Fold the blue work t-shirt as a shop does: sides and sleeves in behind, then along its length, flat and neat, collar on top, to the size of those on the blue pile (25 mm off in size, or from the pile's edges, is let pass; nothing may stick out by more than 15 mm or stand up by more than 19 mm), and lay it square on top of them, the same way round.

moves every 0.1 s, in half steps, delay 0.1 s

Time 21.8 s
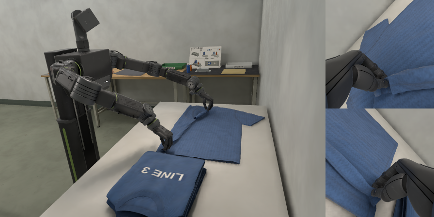C520 R496635490499600500594501467000t513530605i519542605m506541606r489538602l477540592e424550458 L566633599500600500406500533000t513469606i518458606m507458606r490462603l477460592e481568641

hold
L497502501
hold
hold
hold
R503498499499500497500t504535481 L498498499i497521489m497510494
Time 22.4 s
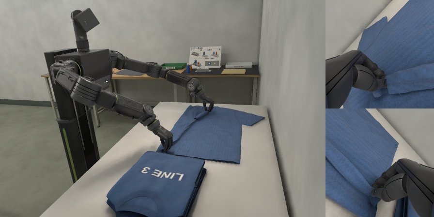C520 R496636490499600500594501467000t513530605i519542605m506541606r489538602l477540592e424551458 L566636599500600500406500533000t513469606i518458606m507458606r490462603l477460592e481569640

R505498497t503526489i498489495m498496497r499506501l499504500 L501498498498498499500t503473487i498511494m497504496r499494500l499496500
R509498497t500505497i499505500m498509500r499512501l497515501 L503498497t501495496i499496499m497493499r499485501l498487501
R512500495t500490499i499515500m498520501r499519501l498520501 L506498496t500512499i500484499m498485500r500480500l499477500
R512500495t499485500i499516500m499516500r500516500l501518500 L508498496500500500500t500516500i500484500m499487500r500487500l500484500
R513498494t500484501i499516499m499512499r501510499e510492507 L508498496t500516501i500485500m499487500r501493499l501493499
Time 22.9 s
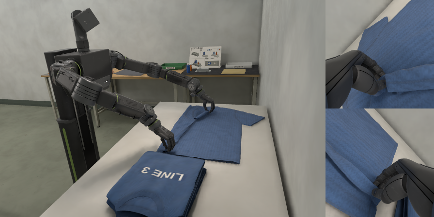C520 R498636490500600500594500467012t513528604i518550606m504554606r488553603l475556593e424551458 L567636598500600499405500533012t513472604i518448605m504448605r489446603l475443593e481569639

R513498494t500493500i499508499m500504499r501506499l502504499 L507496498t500507500i500494500m499493500r501495499l502497499
R514496494t500499500i499503500 L505494497t500501500i500499500m499497500
R516494495 L508492496r500497500
R517492493i500499500 L508492494l500499500
R519490493 L510488495
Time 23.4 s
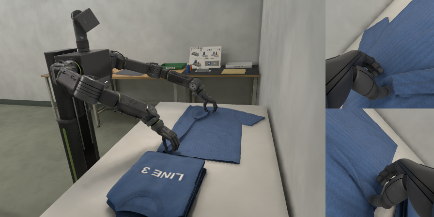C520 R502635488500600499594500467031t513518604i517561605m503561605r489561602l477562592e427550460 L569635597500600500406500533031t513482605i518439605m503439605r490439602l477438592e482569635

R520486492 L509484497
R519480493 L509478497
R517474493 L508474496
R514468494 L508468496
R512464495 L505462497
